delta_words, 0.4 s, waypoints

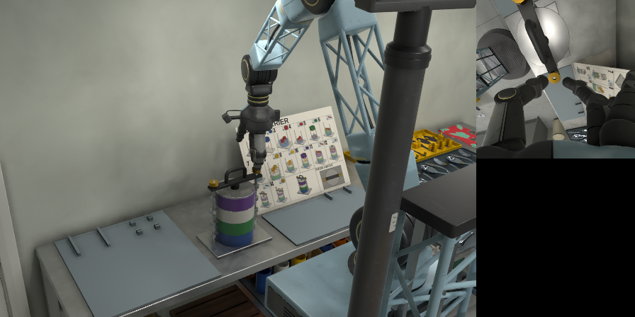R 70 712 1416, 1 100 0, -16 0 99, 26, tips 0 -26 176, 30 125 157, 0 24 178, -30 120 161. Base. Camera 972, 1 45 89, 100 -2 0

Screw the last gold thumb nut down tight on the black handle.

R left 1 down 1 away 1 ccw 39 close 15t500508500i500500500m500492500r500504496 B500500500
